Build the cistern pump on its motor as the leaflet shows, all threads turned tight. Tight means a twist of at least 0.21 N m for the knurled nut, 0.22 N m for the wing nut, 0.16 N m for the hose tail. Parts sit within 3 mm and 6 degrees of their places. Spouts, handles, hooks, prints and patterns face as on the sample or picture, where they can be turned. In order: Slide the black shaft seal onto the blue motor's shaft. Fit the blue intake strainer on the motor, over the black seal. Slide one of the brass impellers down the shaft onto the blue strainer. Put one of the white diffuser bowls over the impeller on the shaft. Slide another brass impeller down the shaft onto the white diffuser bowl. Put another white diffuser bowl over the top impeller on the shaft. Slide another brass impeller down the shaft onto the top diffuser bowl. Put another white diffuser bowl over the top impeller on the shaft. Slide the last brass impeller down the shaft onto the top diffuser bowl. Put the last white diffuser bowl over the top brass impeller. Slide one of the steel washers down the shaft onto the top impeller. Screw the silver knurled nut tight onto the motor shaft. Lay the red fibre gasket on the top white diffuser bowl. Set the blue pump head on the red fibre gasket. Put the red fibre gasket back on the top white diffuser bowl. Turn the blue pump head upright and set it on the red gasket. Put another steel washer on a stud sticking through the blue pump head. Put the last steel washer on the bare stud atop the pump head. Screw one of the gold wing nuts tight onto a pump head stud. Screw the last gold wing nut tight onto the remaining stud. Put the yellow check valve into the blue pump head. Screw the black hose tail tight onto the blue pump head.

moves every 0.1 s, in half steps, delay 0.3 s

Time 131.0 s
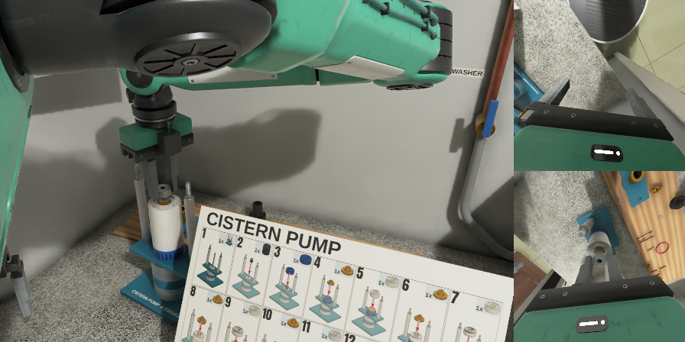C528 R459595412499600501563500578026e550528393 L405617359500600500407500462110e351596291

R499506498
R499504496
R499500496
hold
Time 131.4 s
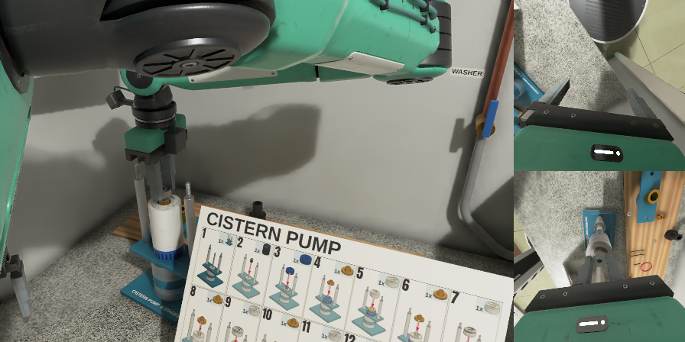C528 R459595412499600500537500593026e550526393 L404617359500600500407500462110e351596291

hold
R499500496500544500500
R499500496500590500500
R499500498500612500500
R499500498500614500500
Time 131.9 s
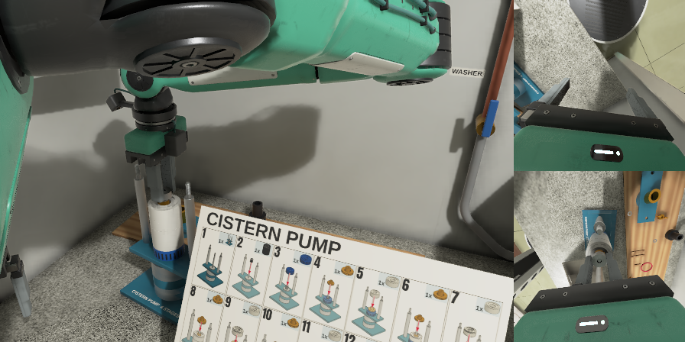C528 R459596412499600500540500592026e550527393 L405617359500600500407500462110e351596291

R499500498500614500500
R499500498500612500500e497508499
R499500498500612500500
R499500498500612500500
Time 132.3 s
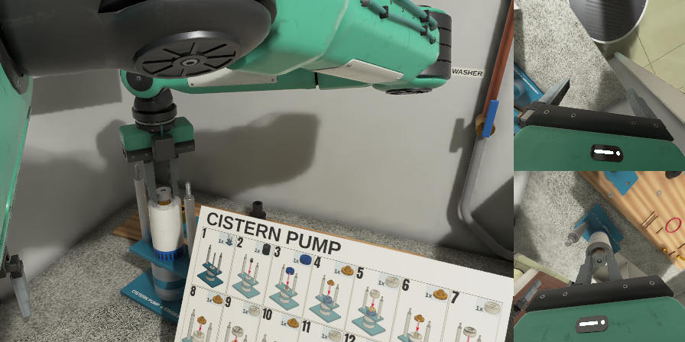C528 R459596412499600500594501535026e550529392 L404617359500600500407500462110e351596291

R499500498500612500500
R499500498500612500500
R499500498500612500500
R499500498500612500500
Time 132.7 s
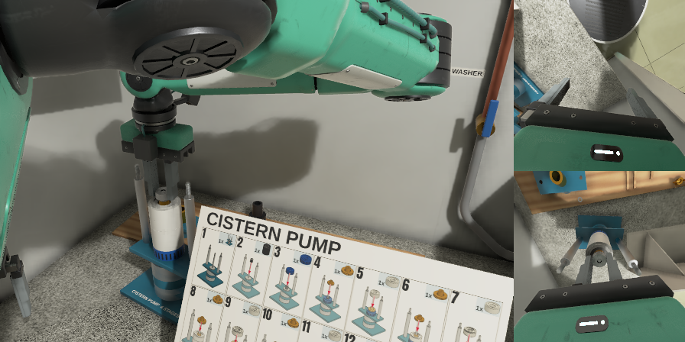C528 R459596412499600501590501456026e550532391 L404617359500600500407500462110e351597291

R499500496500612500500
R499500496500612500500
R499500496500612500500
R499500496500612500500e496514495
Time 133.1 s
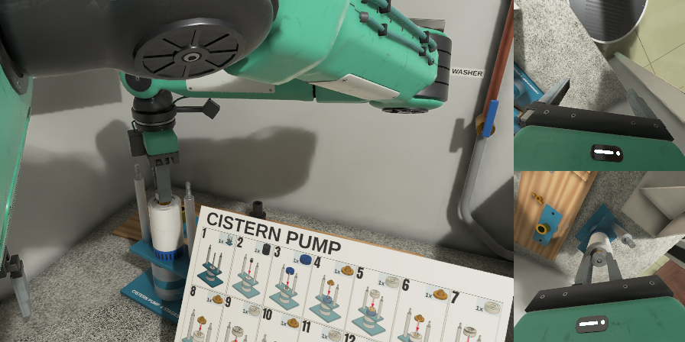C528 R459596413499600501528501404026e550535390 L404617359500600500407500462110e351597291

R499500496500612500500
R499500496498610501500
R499500496498612501500
R499500496500612500500
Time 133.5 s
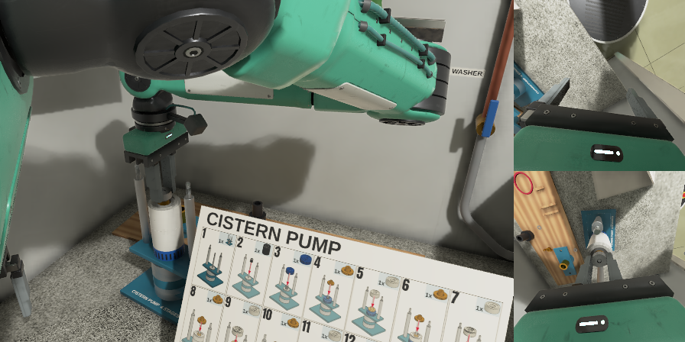C528 R459596413499600501449500414026e549539388 L405617359500600500407500462110e351596291

R499500496500612500500
R499500496500612500500e496518493
R499500496500612500500
R499500496500610500500
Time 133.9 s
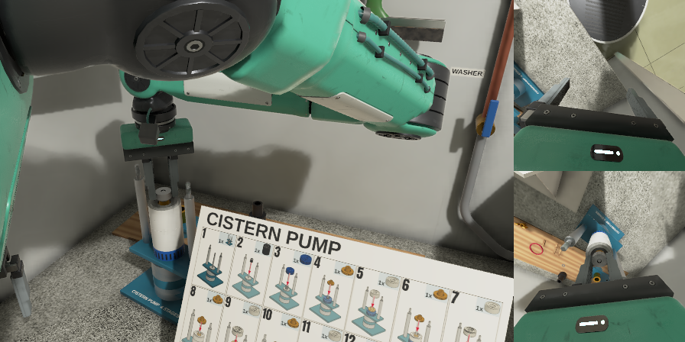C528 R459596413499600501402500478026e549543386 L405617359500600500407500462110e351596291

R499500496500612500500
R499500496500612500500
R499500496500612500500
R499500496500608500500e492524488
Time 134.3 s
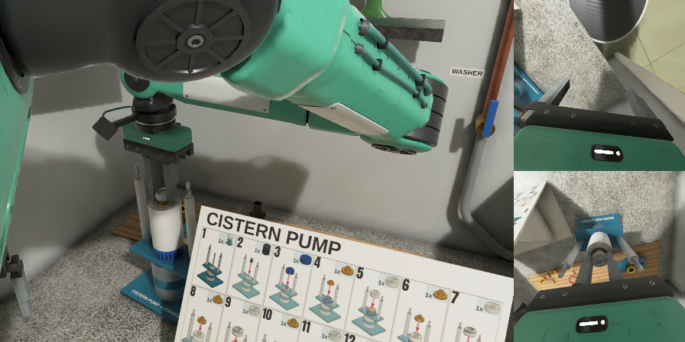C528 R459596413499600501418499557026e548547384 L405617359500600500407500462110e351597291

R499500496500588500500
R499500496500566500500
R499500496500536500500
hold
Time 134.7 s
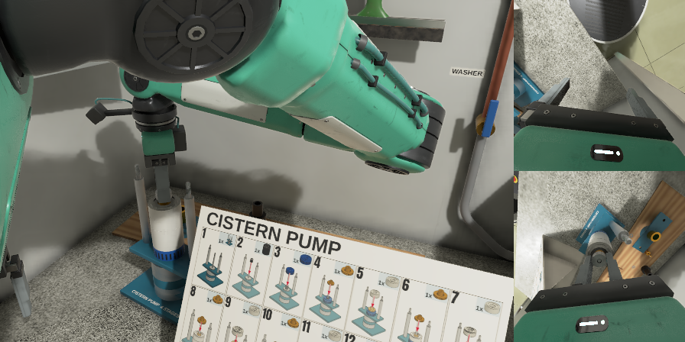C528 R459596413499600501483499598026e547553381 L405617359500600500407500462110e351596291

hold
R499500496500498500510
R499500496500498500509
hold
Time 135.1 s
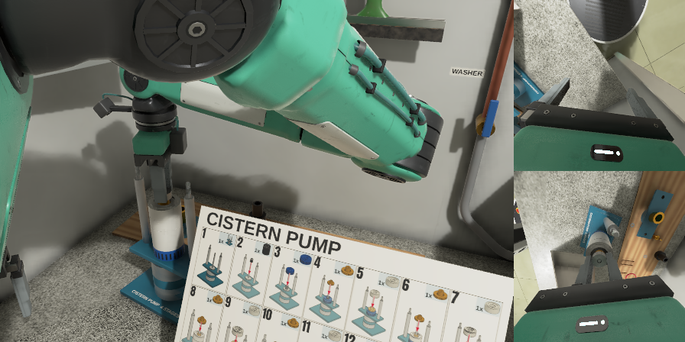C528 R459596413499600501505499600026e546555380 L405617359500600500407500462110e351596291

hold
R499496498500492500500
R499496498500454500500
R499496498500414500500
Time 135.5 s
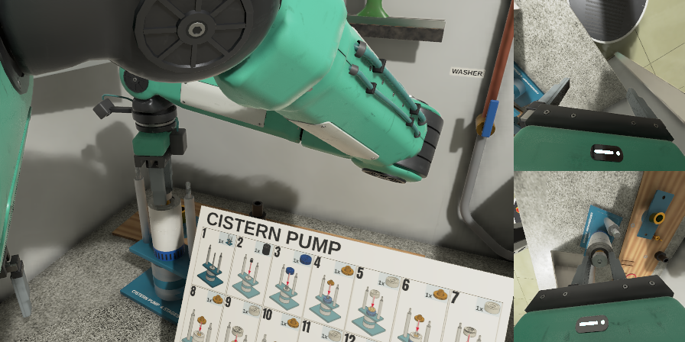C528 R459596413499600501505499600035e546555380 L405617359500600500407500462110e351596291

R497498497500392500500
R497498497500388500500
R499498498500388500500e508470516
R499498498500390500500
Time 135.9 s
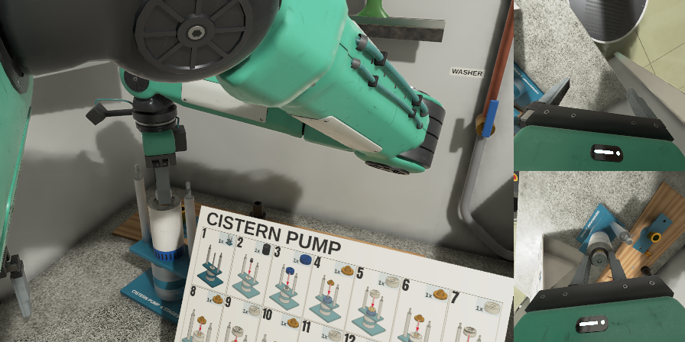C528 R459596413499600501464499593035e547553381 L405617359500600500407500462110e351596291

R499498496500388500500
R499498496500388500500
R499496498498388501500
R499496498498388501500
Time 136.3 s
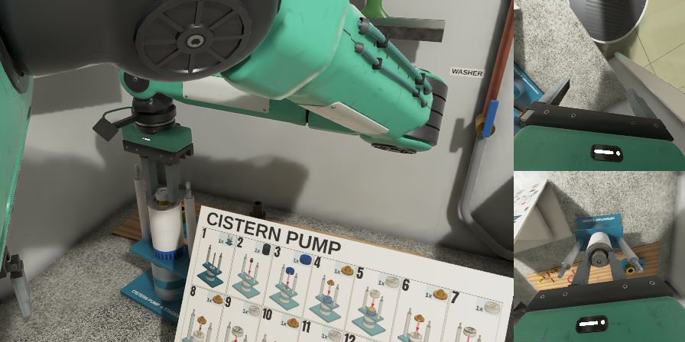C528 R459596413500600501407499537035e548547384 L405617359500600500407500462110e351596291

R499498498500388500500
R499498496500388500500
R499498496500390500500e502478512
R499498498500388500500
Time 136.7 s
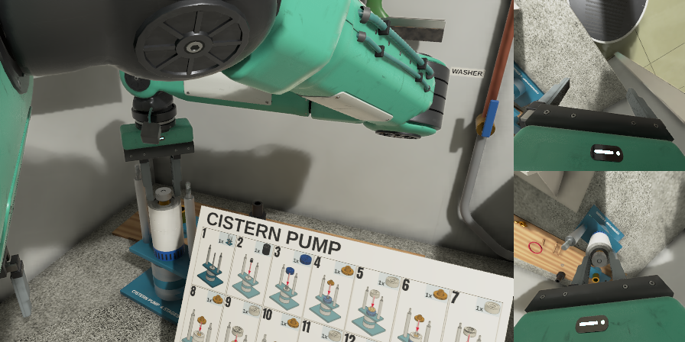C528 R459596413500600500410500457035e549543387 L405617359500600500407500462110e351596291

R499498498501388502500
R499498496500388500500
R499498496500390500500
R497496499500388500500
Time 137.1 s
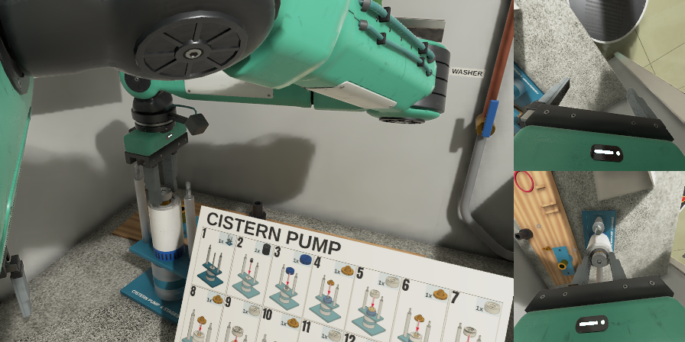C528 R459596413499600500481500402035e549537389 L404617359500600500407500462110e351597291

R499498498500388500500
R499498498500388500500
R499498498500388500500
R499496496501388502500e501480508
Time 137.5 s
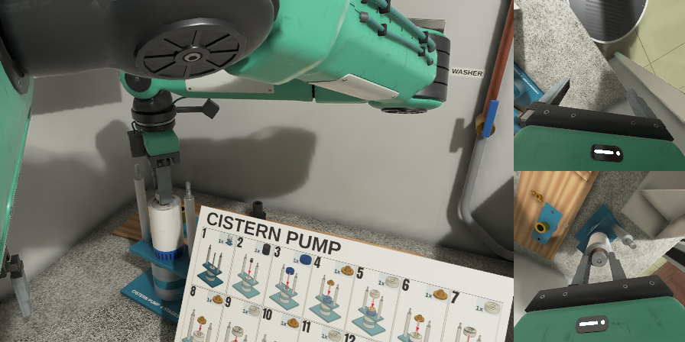C528 R459596413500600500550500413035e549535390 L405617359500600500407500462110e351597291

R499498496501390502500
R499498498502390499500
R499498498502388499500
R499498496500388500500
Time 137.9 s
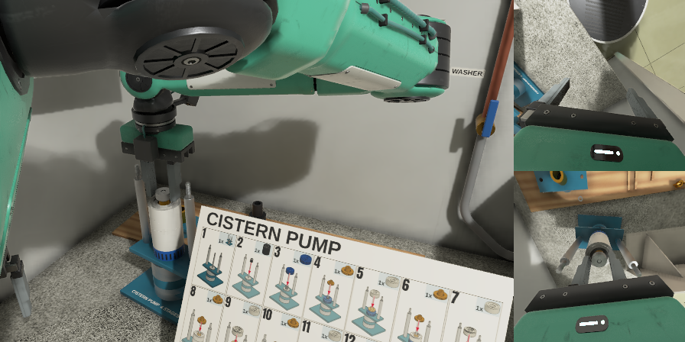C528 R459596412499600500597501477035e550532391 L405617359500600500407500462110e351597291

R499498496500388500500
R499496498500392500500
R499496498500412500500
R499498498500436500500
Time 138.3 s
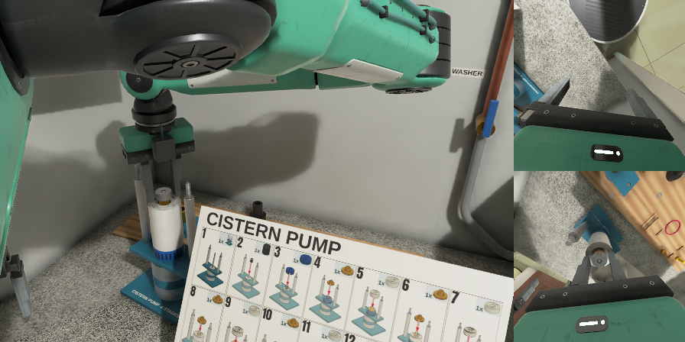C528 R459596412499600501583500556035e550529392 L405617359500600500407500462110e351597291

R499498496500466500500
R499498496500488500500
hold
R499498498500500500465
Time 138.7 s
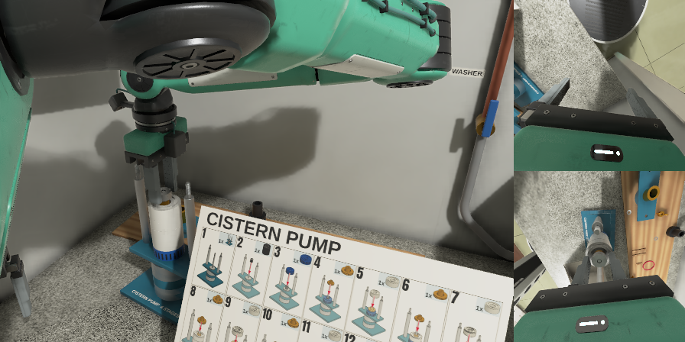C528 R459596412499600501539500592035e550527393 L405617359500600500407500462110e351597291

hold
hold
hold
hold
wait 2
